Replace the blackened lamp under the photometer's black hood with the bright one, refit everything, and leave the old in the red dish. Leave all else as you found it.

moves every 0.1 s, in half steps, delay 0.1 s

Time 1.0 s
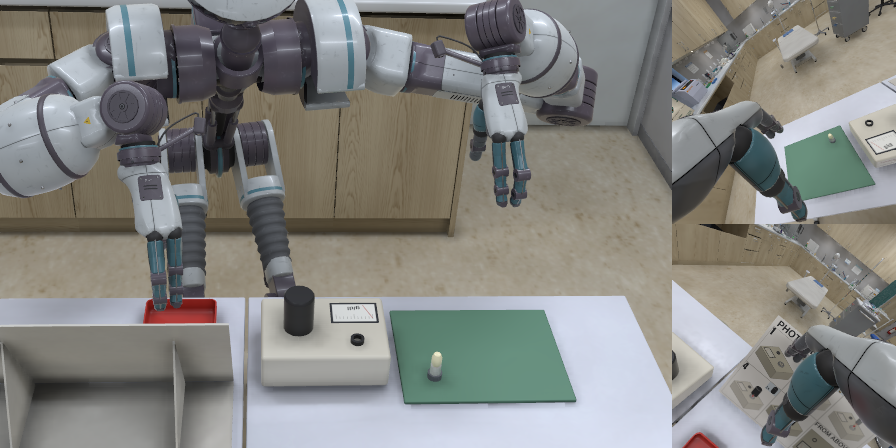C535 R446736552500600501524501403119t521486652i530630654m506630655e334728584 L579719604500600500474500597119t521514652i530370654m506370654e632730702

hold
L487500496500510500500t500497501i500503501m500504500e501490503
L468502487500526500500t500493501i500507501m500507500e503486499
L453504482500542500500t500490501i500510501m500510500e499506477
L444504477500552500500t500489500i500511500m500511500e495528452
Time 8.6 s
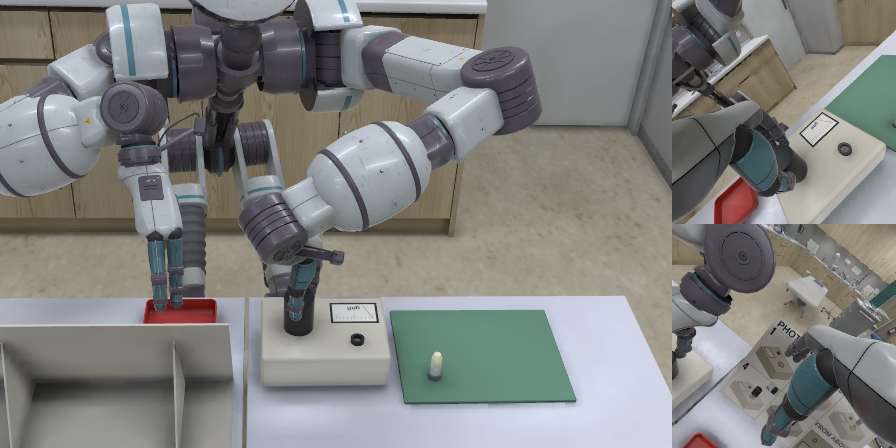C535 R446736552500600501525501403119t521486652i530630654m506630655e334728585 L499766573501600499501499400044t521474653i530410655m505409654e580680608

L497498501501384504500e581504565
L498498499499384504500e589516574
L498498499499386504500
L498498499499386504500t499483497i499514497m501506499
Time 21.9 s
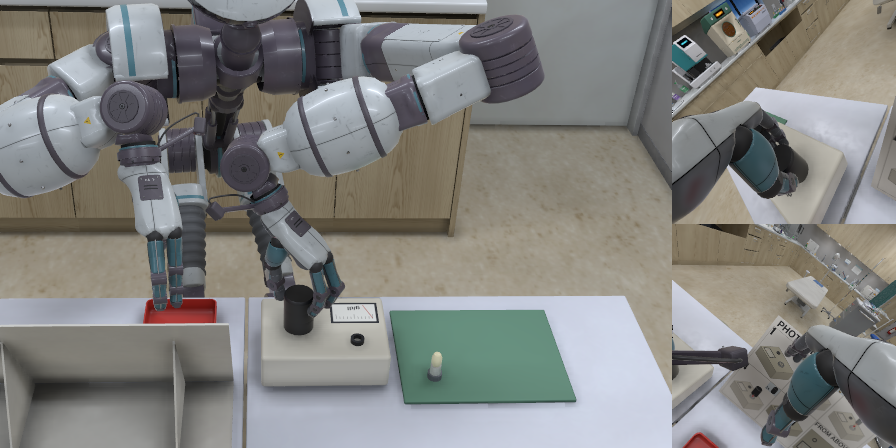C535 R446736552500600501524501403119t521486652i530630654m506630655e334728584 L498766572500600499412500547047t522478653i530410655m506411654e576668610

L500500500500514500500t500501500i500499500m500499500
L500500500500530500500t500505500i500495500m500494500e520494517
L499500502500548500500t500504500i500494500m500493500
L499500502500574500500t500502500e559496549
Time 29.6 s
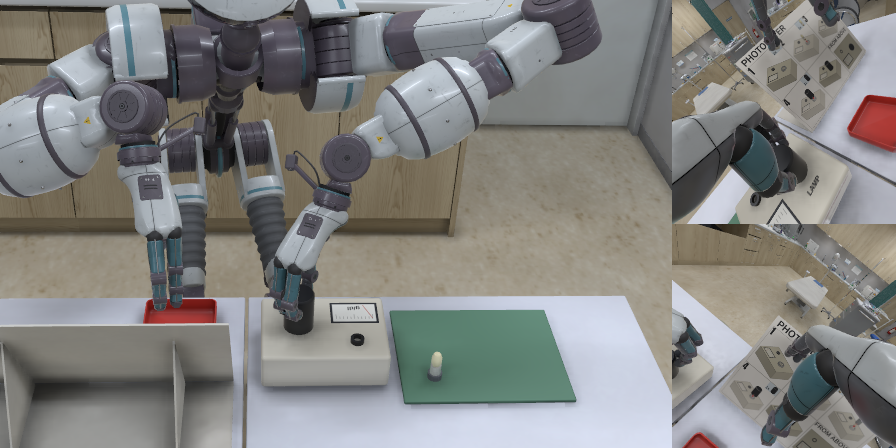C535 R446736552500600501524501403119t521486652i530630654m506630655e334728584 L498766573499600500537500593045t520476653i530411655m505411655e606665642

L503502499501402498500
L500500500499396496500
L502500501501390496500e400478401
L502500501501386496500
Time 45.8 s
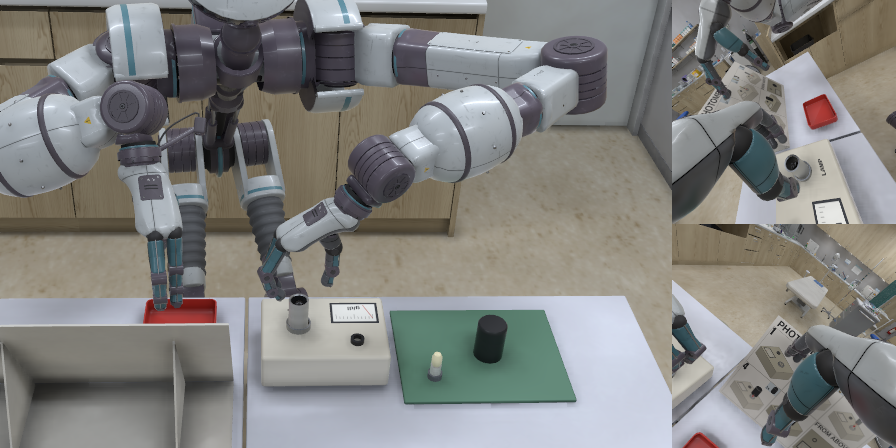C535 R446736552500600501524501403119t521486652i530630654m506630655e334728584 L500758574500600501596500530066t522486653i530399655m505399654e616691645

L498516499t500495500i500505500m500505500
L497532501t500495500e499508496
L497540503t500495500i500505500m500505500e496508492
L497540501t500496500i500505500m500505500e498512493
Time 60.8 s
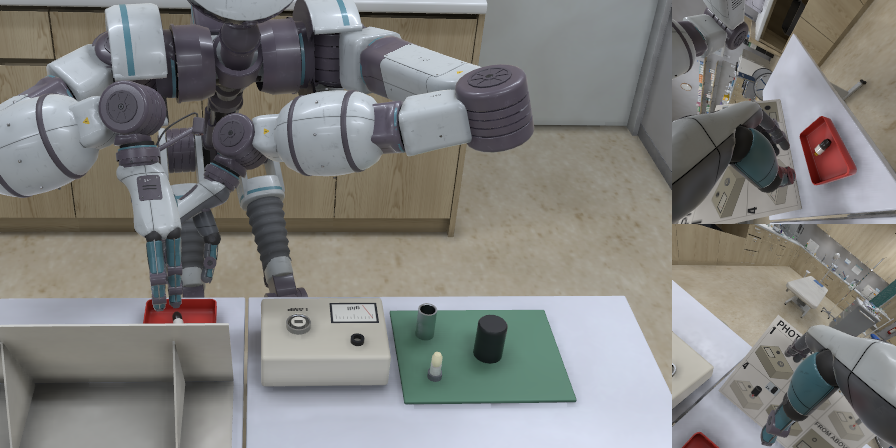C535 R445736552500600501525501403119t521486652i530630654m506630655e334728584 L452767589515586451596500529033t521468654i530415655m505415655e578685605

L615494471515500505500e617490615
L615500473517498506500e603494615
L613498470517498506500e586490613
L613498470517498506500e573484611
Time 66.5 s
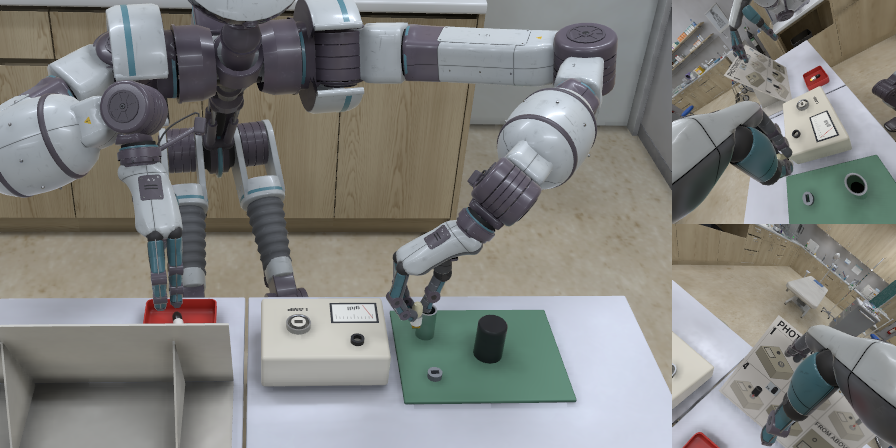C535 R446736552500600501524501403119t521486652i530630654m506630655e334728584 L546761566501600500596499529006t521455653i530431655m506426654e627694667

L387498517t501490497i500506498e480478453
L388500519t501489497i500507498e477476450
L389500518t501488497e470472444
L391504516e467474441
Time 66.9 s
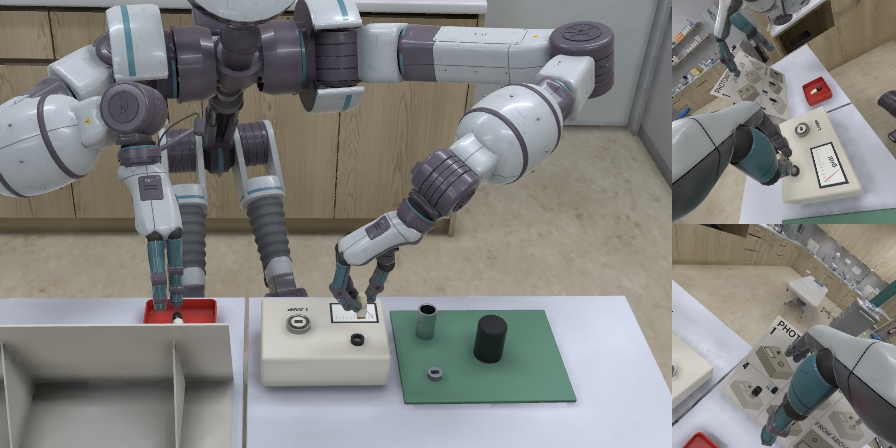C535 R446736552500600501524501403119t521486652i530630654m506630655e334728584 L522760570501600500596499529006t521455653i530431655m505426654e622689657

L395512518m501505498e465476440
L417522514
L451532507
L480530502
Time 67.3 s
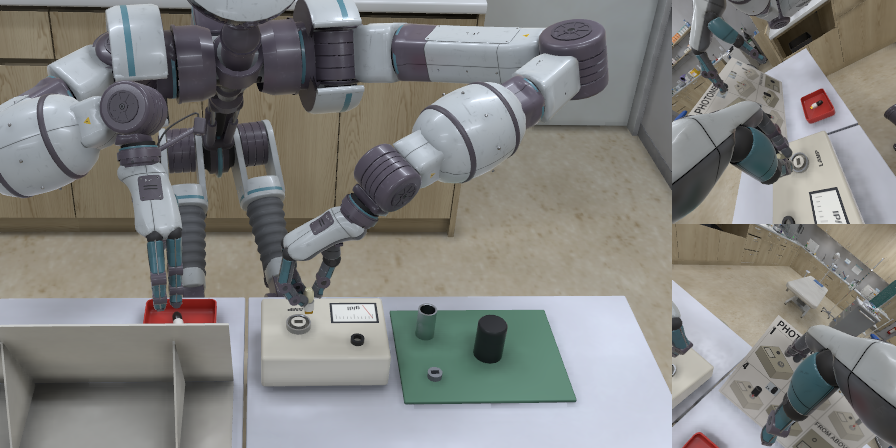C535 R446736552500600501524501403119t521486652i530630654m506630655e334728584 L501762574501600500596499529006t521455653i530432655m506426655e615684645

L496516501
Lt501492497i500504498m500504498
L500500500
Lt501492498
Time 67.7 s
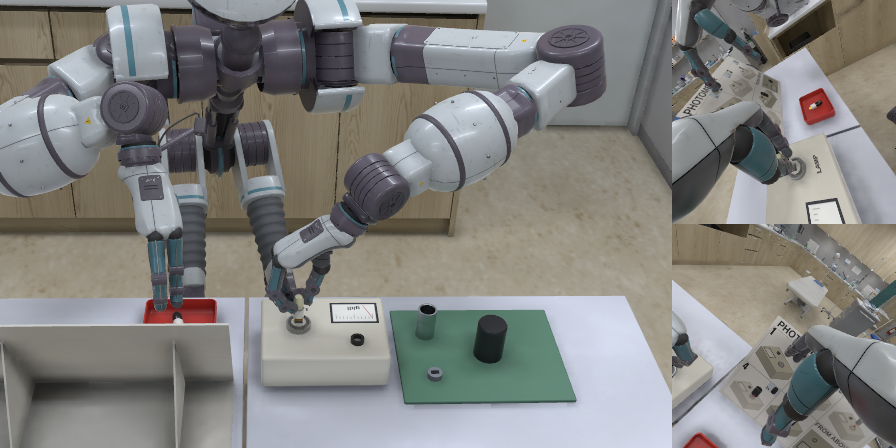C535 R446736552500600501525501403119t521486652i530630654m506630655e334728584 L499766574500600500596500529006t521455653i530432655m506426655e614685643

L501502503499502502500
L504506508497506503500
L504510508497506503500
L503510505497504501500
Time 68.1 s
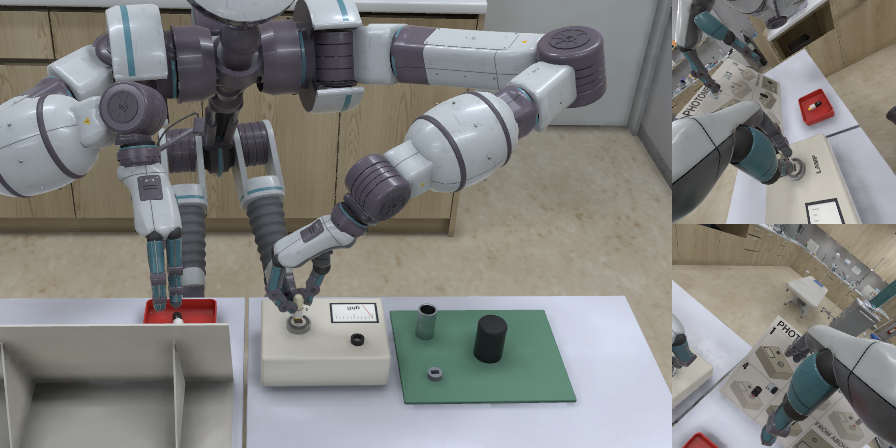C535 R446736552500600501524501403119t521486652i530630654m506630655e334728584 L499767575499600499596501527006t522455653i530431654m505426654e615686644

L500510500
L500510500
L500508500
hold
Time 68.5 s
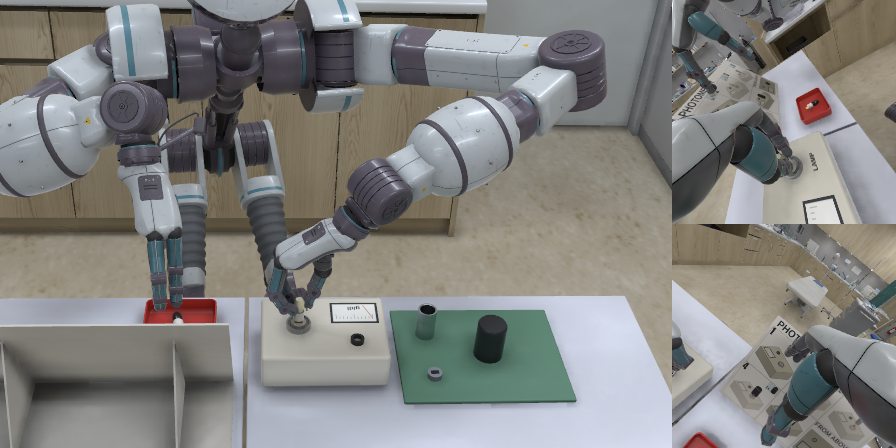C535 R446736552500600501524501403119t521486652i530630654m506630655e334728584 L499769575498600498597502525006t522455653i530431654m505426654e616688644

hold
hold
L498504499
L500508500
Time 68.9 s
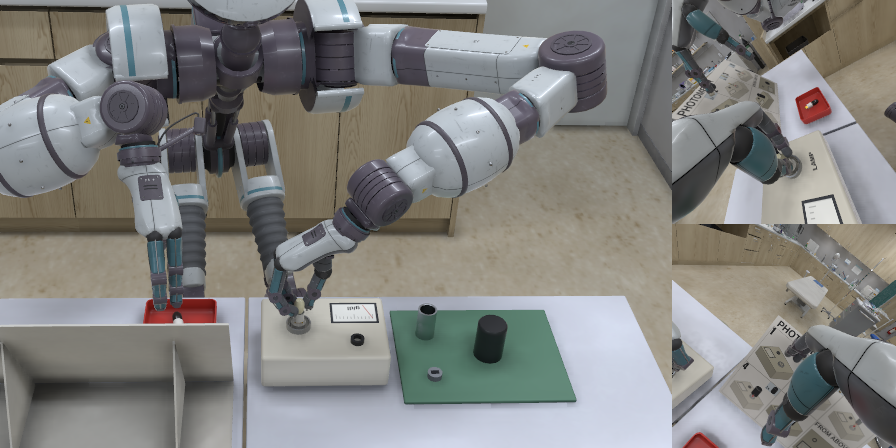C535 R446736552500600501524501403119t521486652i530630654m506630655e334728584 L499769575498600498597502526006t522455653i530431654m505426654e616689644

L500512500e499500497
L500510500e497496497
L500506500
Lt500491497i499505499m501505499
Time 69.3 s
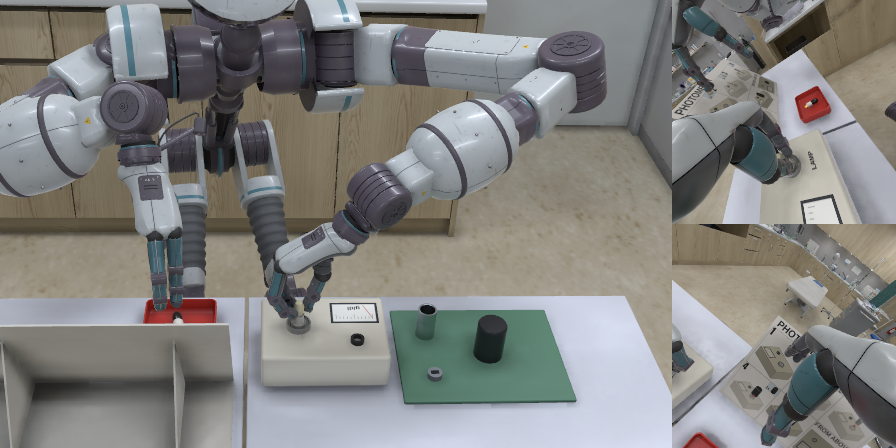C535 R446736552500600501524501403119t521486652i530630654m506630655e334728584 L499771575498600498597502525006t522455653i530432654m505426654e615688643

Lt500489497
Lt500488496i499506498m501506498
Lt500491497i500505498m500504498
Lt500497499i500501499m500501499
L500504500t500501500i500499500m500499500
L500502500
Lt500501500i500499500m500499500
L502500501t500501500i500498500m500499500
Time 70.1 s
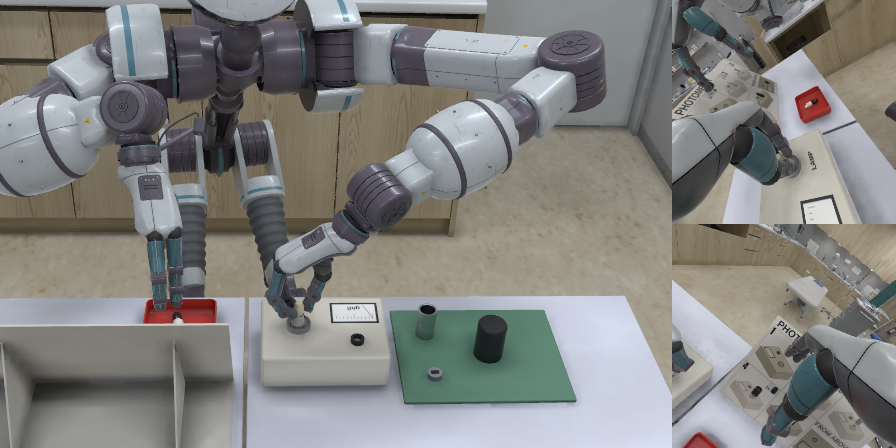C535 R446736552500600501524501403119t521486652i530630654m506630655e334728584 L499771575498600498597502526008t522456653i530431654m506425654e615688643

L502494501t500503500i500496500m500497500
L500478500t500507500i500490500m500493500
L504458501t500509500i500487500m500490500
L525446506t500511500i500487500m500489500
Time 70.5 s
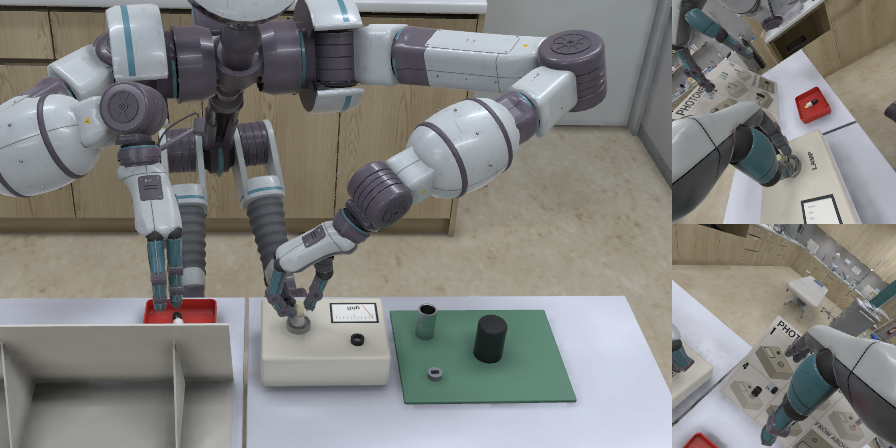C535 R446736552500600501524501403119t521486652i530630654m506630655e334728584 L499769575498600498597502525015t521459653i530427654m505422654e615688644

L552448515t500511500i500488500m500490500e527492558
L581472523502498501500t500510500i500491500m500492500e537506578
L597494526e540520587
L602510528503498499500m500499500
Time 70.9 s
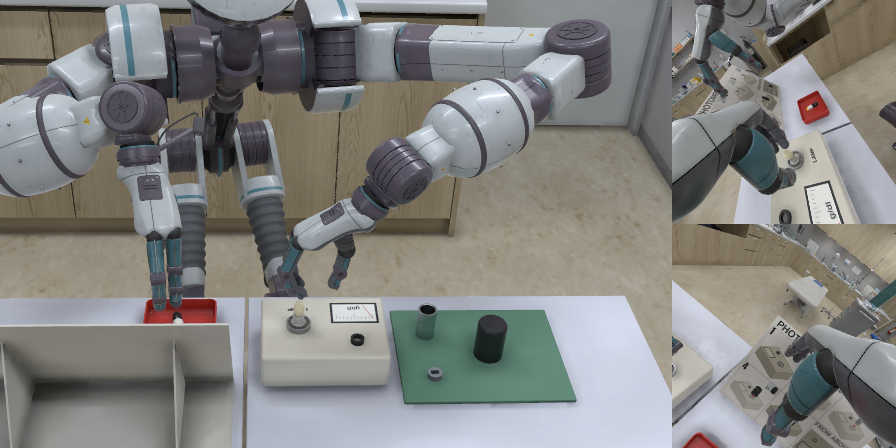C535 R446736552500600501525501403119t521486652i530630654m506630655e334728584 L509760578498600498597502526042t521472653i530411654m505409655e621687655

L602512528
L602512528503498497500e531534589
L604510529e524528586
L604512529503498499500e518522584
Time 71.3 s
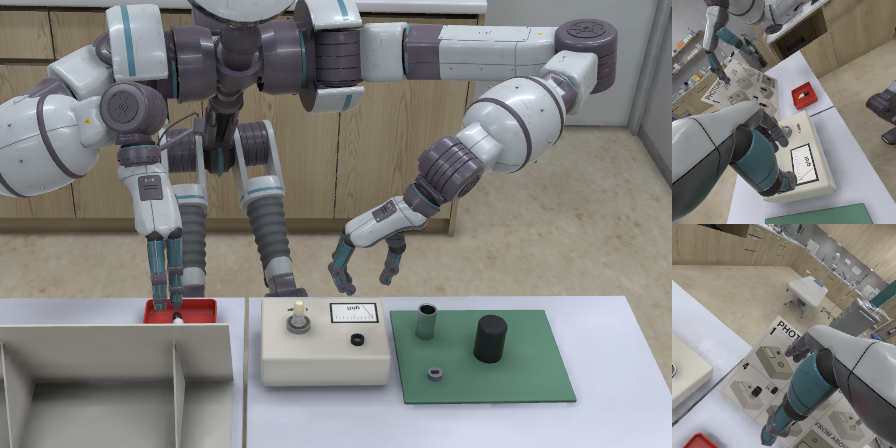C535 R446736552500600501525501403119t521486652i530630654m506630655e334728585 L530762583499600499596502527047t521475653i530409654m505408655e629695674

L601520527503498499500
L590532522
L572550518501498496500
L545552511
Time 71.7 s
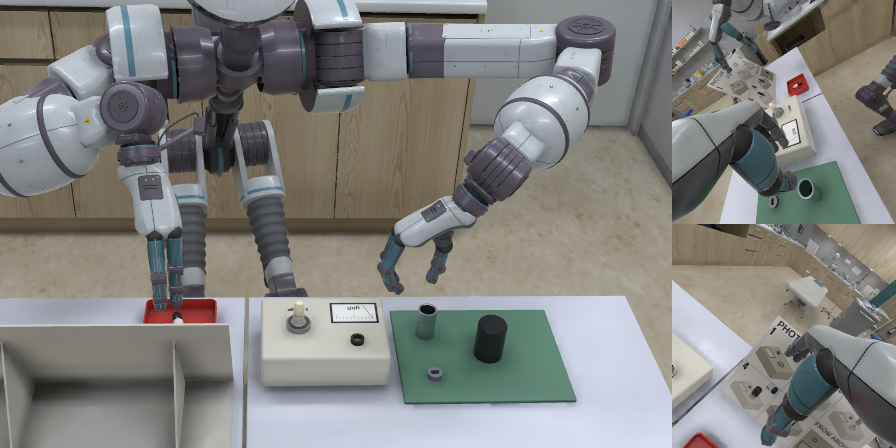C535 R446736552500600501525501403119t521486652i530630654m506630655e334728584 L551766589499600499596501528047t521475653i530409654m505408655e632701691

L520544504
L504524499
L500510500
L500500500
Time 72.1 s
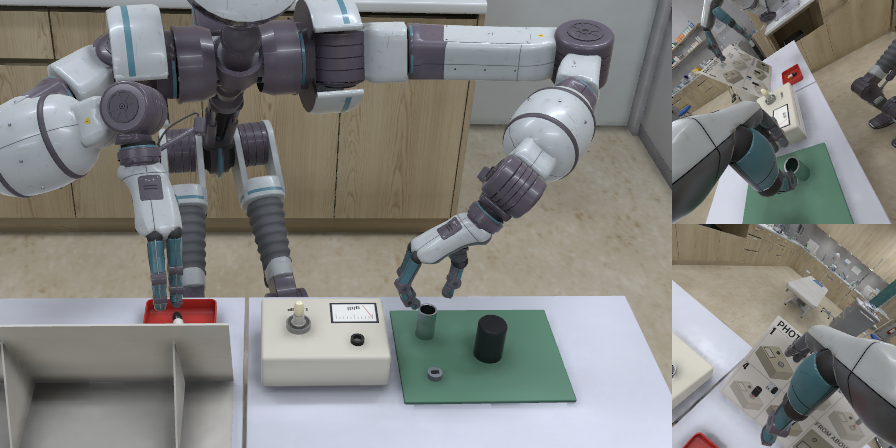C535 R446736552500600501524501403119t521486652i530630654m506630655e334728584 L557775590500600500596500529047t521476653i530409654m505408655e633704694

hold
L500502500
L500516500
L500530500e501500496
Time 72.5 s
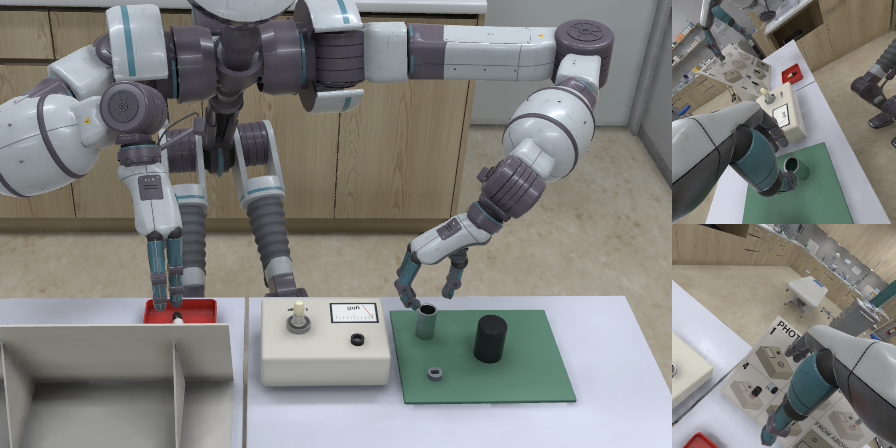C535 R446736552500600501524501403119t521486652i530630654m506630655e334728584 L557775591500600500596500529047t521476653i530409654m505408655e633704694

L502538501e500500494
L502538501
L502532501
L500524500
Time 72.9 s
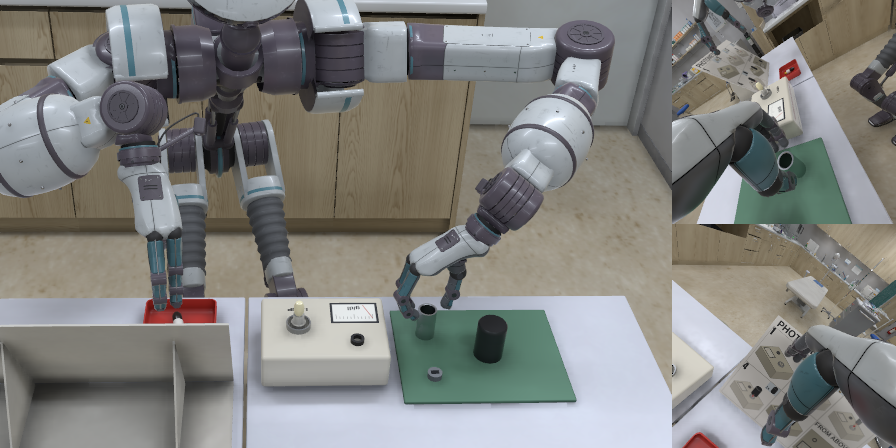C535 R446736552500600501524501403119t521486652i530630654m506630655e334728584 L557783591500600500596500529047t521476653i530409654m505408655e633705693

L500514500
hold
hold
hold
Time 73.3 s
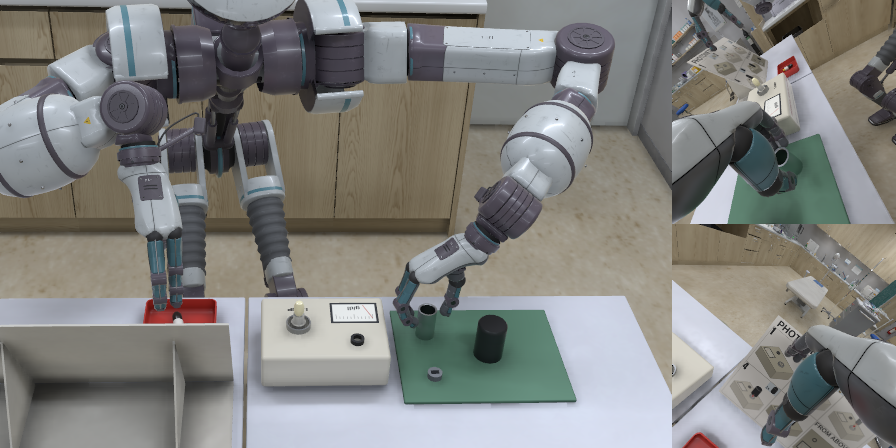C535 R446736552500600501524501403119t521486652i530630654m506630655e334728584 L557785591500600500596500529047t521476653i530409654m505408655e633706693

Lt500496500i500503500m500504500
Lt500494500i500504500m500505500
Lm500505500
Lt500495500i500504500m500505500
Lt500496500i500504500m500505500
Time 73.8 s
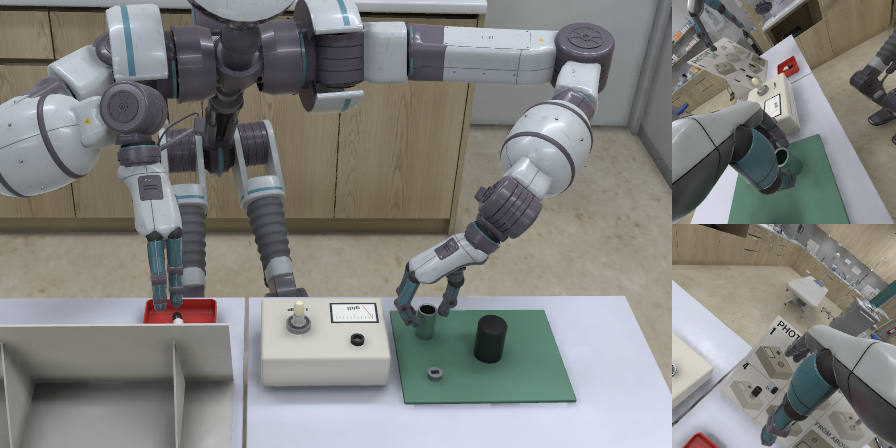C535 R446736552500600501524501403119t521486652i530630654m506630655e334728584 L557785591500600500596500529038t521471653i530412654m505412655e633706693

Lt500496500i500504500m500505500
Lt500496500i500504500m500505500
Lt500496500i500504500m500505500
Lt500500499i500499500m500501500
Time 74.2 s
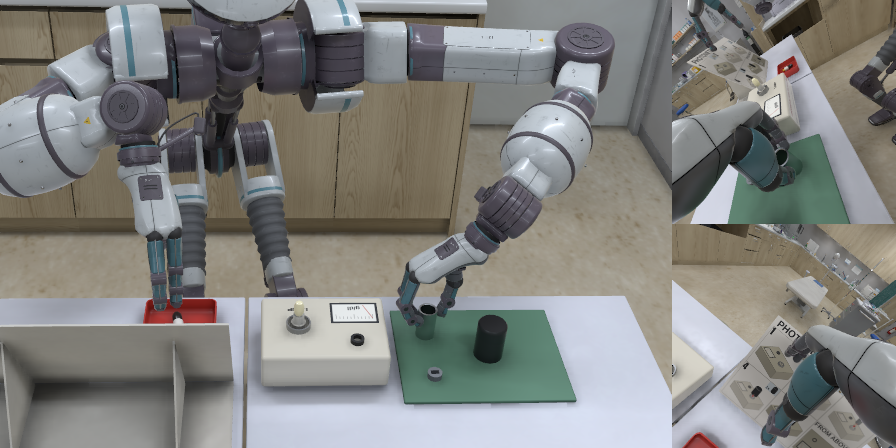C535 R446736552500600501524501403119t521486652i530630654m506630655e334728584 L557785591500600500596500529029t522467653i530416654m505418655e633706693

Lt500495498i500502499m500501499
Lt501489497i500505498m501503498
Lt501486497i499508498m501504498
L500492500
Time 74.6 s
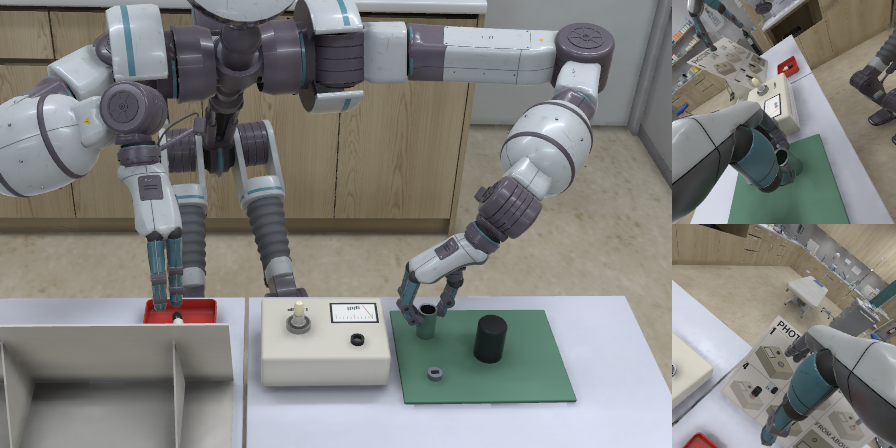C535 R446736552500600501524501403119t521486652i530630654m506630655e334728584 L557785591500600500596500529027t522465653i530417654m505418654e633706693

L498480499m500505498
L498460499
L500440500i500508498
L496418499e497478508
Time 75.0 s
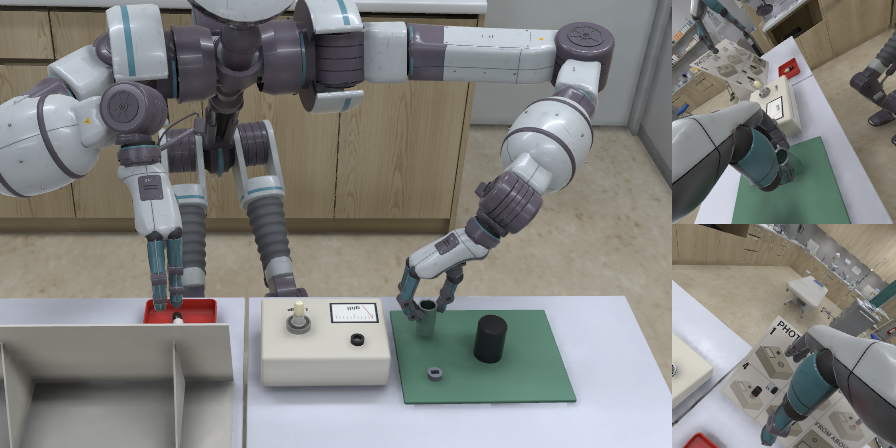C535 R446736552500600501524501403119t521486652i530630654m506630655e334728584 L557781591500600500596500529026t522464653i530417654m506419654e633705693

L486402497502500501500e498470499
L465400490e496468480
L437418481e494466456
L414442473e489462433
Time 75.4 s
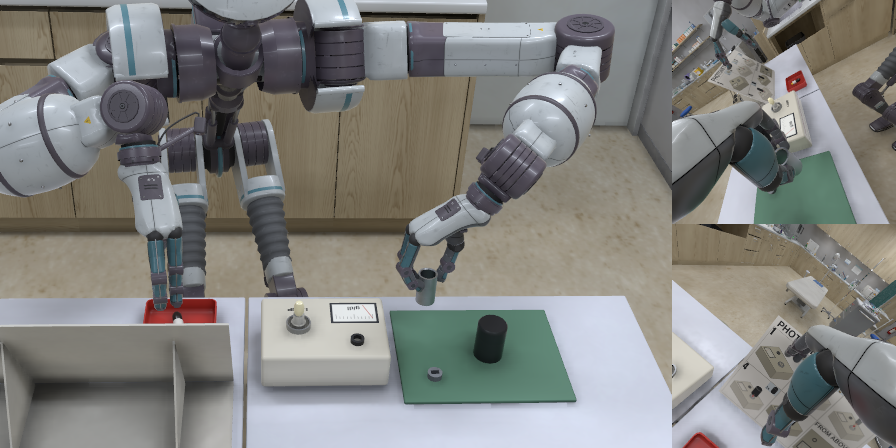C535 R446736552500600501524501403119t521486652i530630654m506630655e334728584 L554762590500600500596500529026t522464653i530417654m506419654e632700693

L398466470e484458421
L393478468e479460413
L391480468e472456408
L393480468e467456409
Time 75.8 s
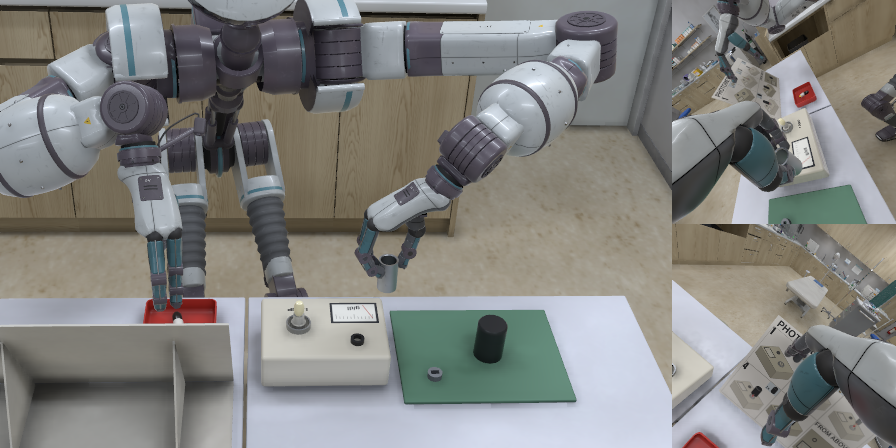C535 R446736552500600501524501403119t521486652i530630654m506630655e334728584 L531753583501600501596499529026t522464653i530417654m506419654e627689672

L393482468e462462407
L393486468e457464408
L396494470e450462409
L418506475
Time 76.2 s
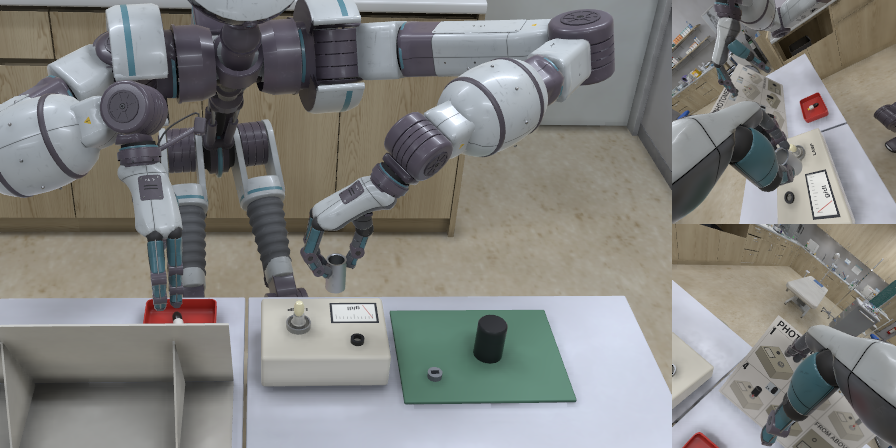C535 R446736552500600501524501403119t521486652i530630654m506630655e334728584 L511749578501600501596499529026t522464653i530417654m506419654e620683657

L450524485
L479528493
hold
hold
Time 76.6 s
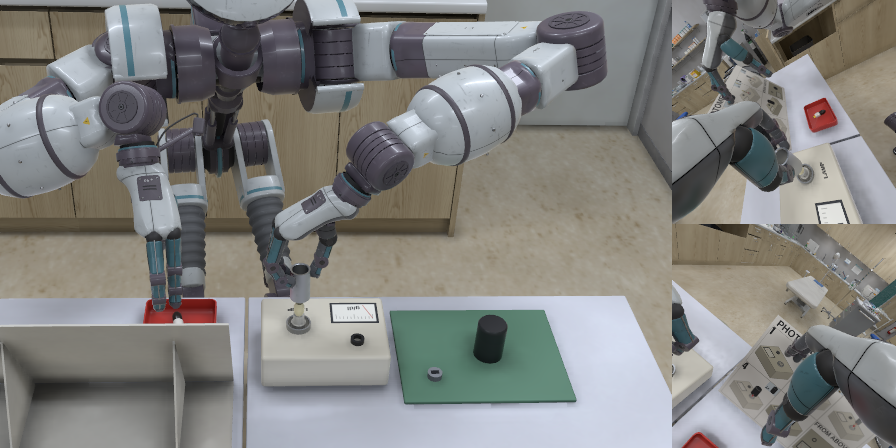C535 R446736552500600501524501403119t521486652i530630654m506630655e334728584 L499753574501600501596499529026t522464653i530417654m506419654e614680646

hold
Lt499489497
L500506500
L500514500
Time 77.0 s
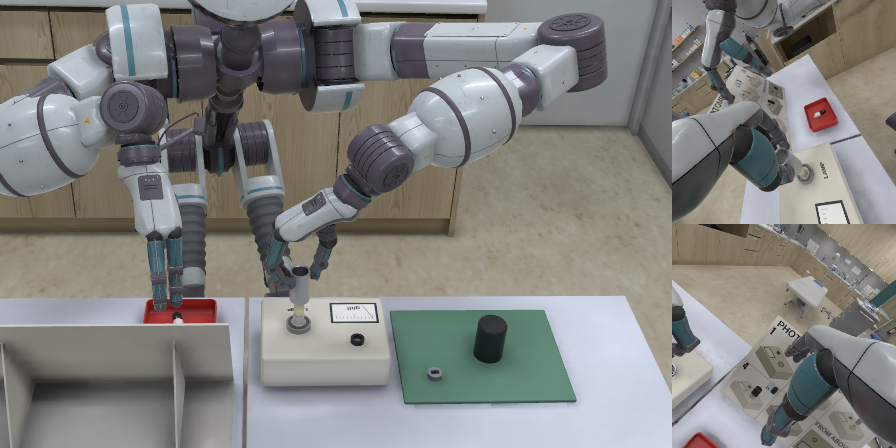C535 R446736552500600501524501403119t521486652i530630654m506630655e334728584 L499753574500600500596500529026t522464653i530417654m506419654e614680646

L500524500501500503500
L500534500
L500540500e500512494
L500542500
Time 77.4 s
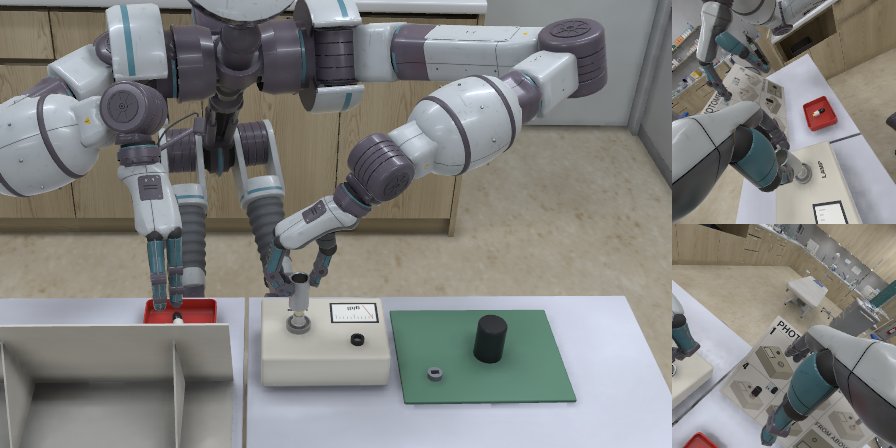C535 R446736552500600501524501403119t521486652i530630654m506630655e334728584 L499758574499600501596501529026t521464653i530418654m506419654e615683645

L500534500
L502526501
L500518500
L500516500
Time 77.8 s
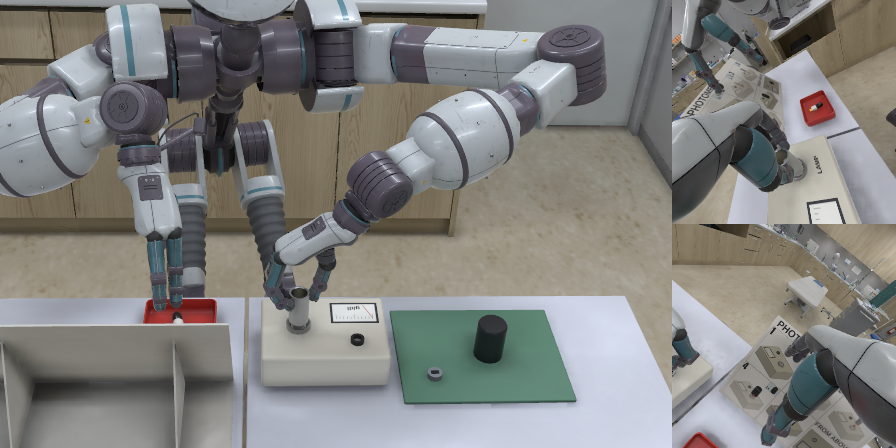C535 R446736552500600501524501403119t521486652i530630654m506630655e334728584 L499765574499600501596501529026t521464653i530418654m506419654e615686644

L500516500
L500516500
L500512500
Lt501488498
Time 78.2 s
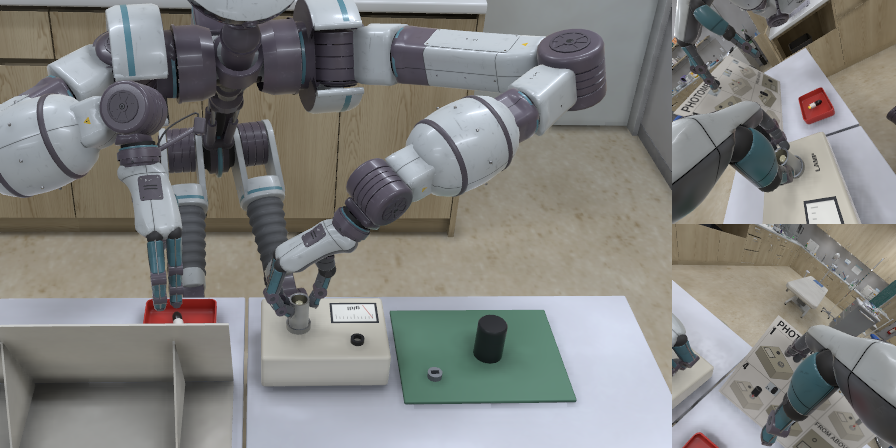C535 R446736552500600501524501403119t521486652i530630654m506630655e334728584 L499769574499600501596501529026t521464653i530418654m506419654e615688643

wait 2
Lt501494498i500504499m500502499
L500502500t500500499i500501500m500501500
L500500500t500501500i500499500m500499500
Le499488502
L502498501t500501500i500499500m500499500
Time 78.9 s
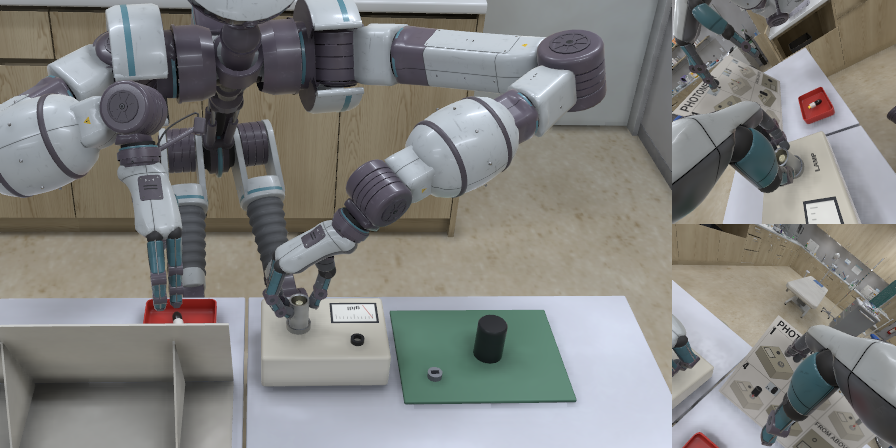C535 R446736552500600501524501403119t521486652i530630654m506630655e334728584 L499769574499600501596501529028t521466653i530417654m505418654e615688643

L500494500i500499500m500498500
L500478500t500505500i500495500m500494500
L504460499500498500500t500510500i500490500m500491500
L531454502500492500500t500512500i500488500m500489500
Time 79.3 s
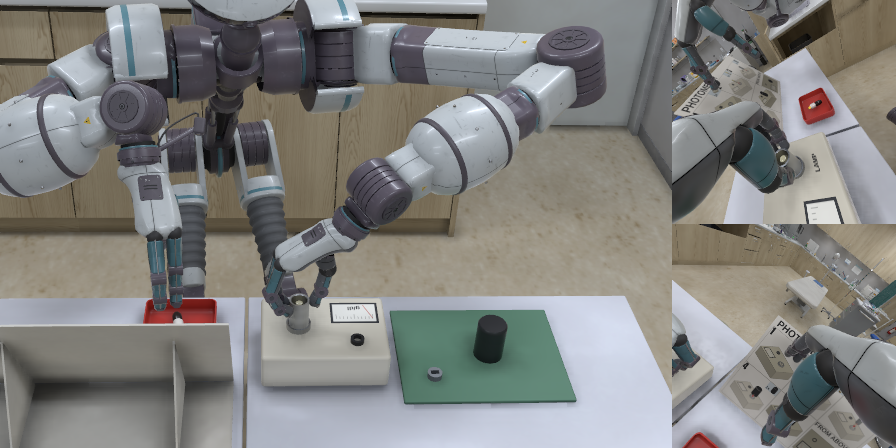C535 R446736552500600501524501403119t521486652i530630654m506630655e334728584 L499767574499600501596501529032t521468653i530415654m505415654e615686643

L561460506500486500500t500513500i500487500m500488500e530494563
L589478506500478500500t501510500i500490500m500490500e540504583
L601496506500474500500i500495500e542518590
L606506506500472500500e544540595
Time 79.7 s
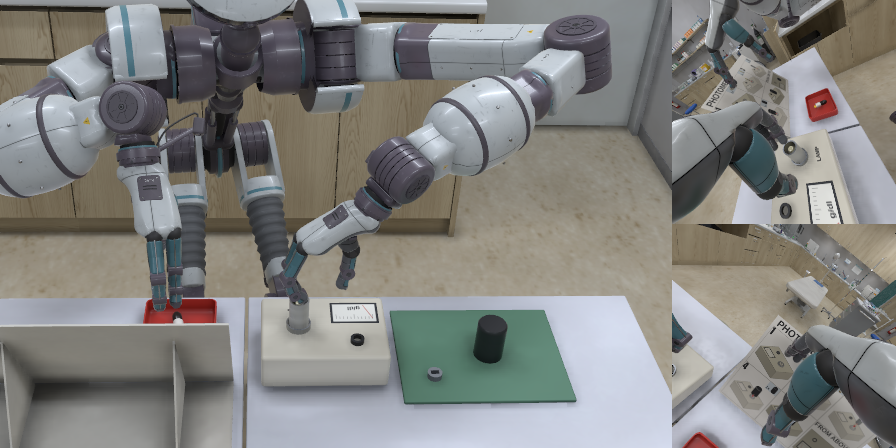C535 R446736552500600501525501403119t521486652i530630654m506630655e334728584 L510759575499600500592501538061t521482653i530400654m505401654e620685655

L605510508501470498500e538544593
L605510508501466498500t500501500e529534590
L606506506501466498500e525524590
L606506506501466498500
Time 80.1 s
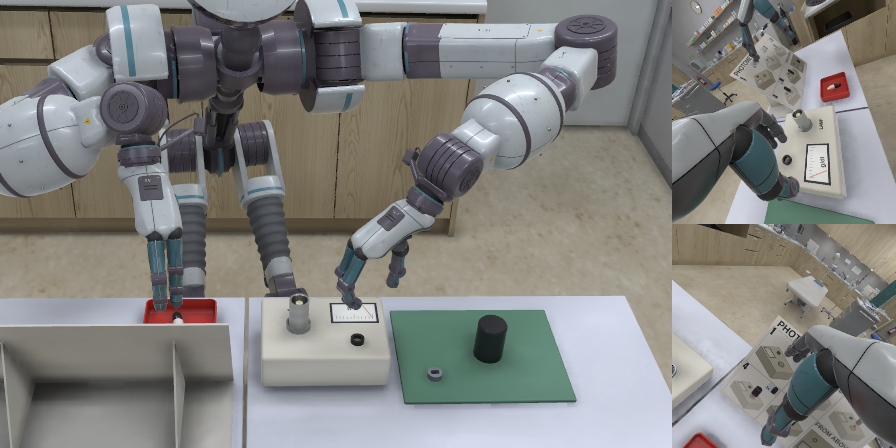C535 R446736552500600501525501403119t521486652i530630654m506630655e334728584 L532761576499600500582501558066t522485653i530398654m505399654e628693675

L605508508501466498500e517542582
L605508508501464498500
L608508506501466498500
L606506506501468498500
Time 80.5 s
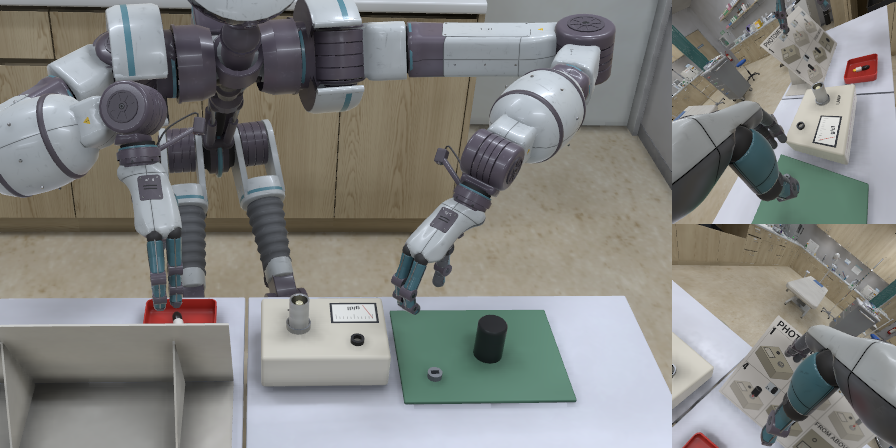C535 R446736552500600501524501403119t521486652i530630654m506630655e334728585 L555762577499600500564500576066t522485653i530398654m505399654e632700693

L604510505501470498500
L595522505501474498500
L585532505499478497500
L554538503499484497500
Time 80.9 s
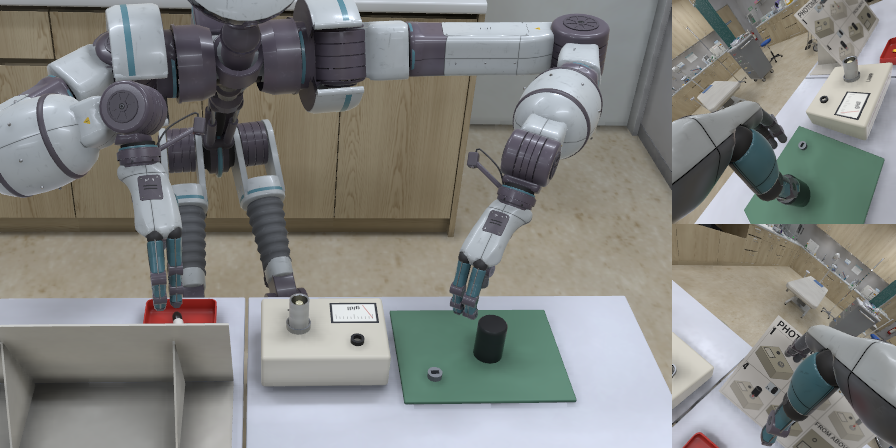C535 R446736552500600501525501403119t521486652i530630654m506630655e334728584 L576765578499600501546500589066t522485653i530398654m505399654e633706706

L527536501499490497500
L506524500
L500508500500498500500
hold
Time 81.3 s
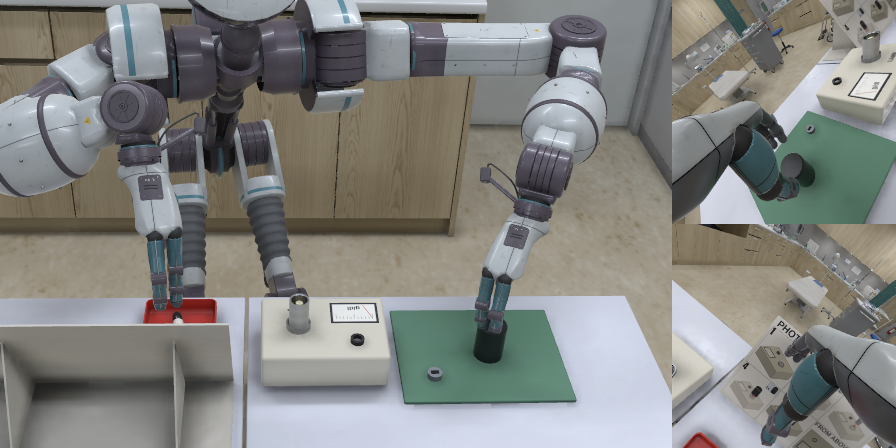C535 R446736552500600501524501403119t521486652i530630654m506630655e334728584 L584772579500600500539500592066t522485653i530398654m505399654e633708710

hold
L500518500
L502534501e501498496
L502544501
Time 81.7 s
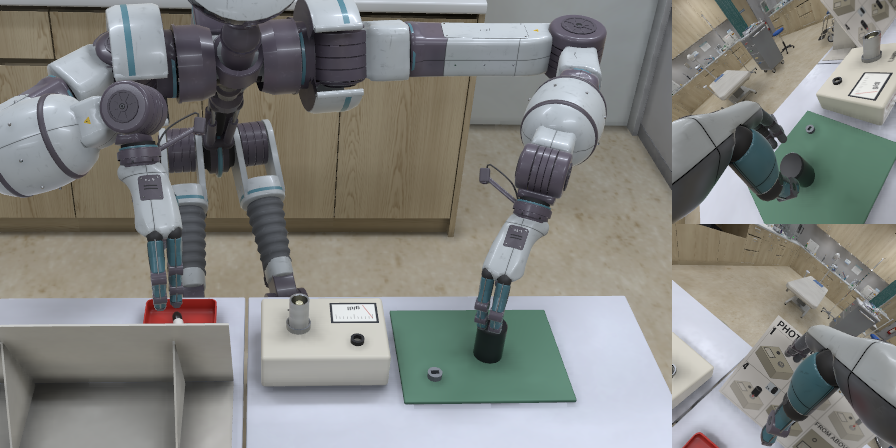C535 R446736552500600501524501403119t521486652i530630654m506630655e334728584 L584773579500600500539500592066t522485653i530398654m505399654e633709709

L503540499
L501538503
L500526500
L500514500
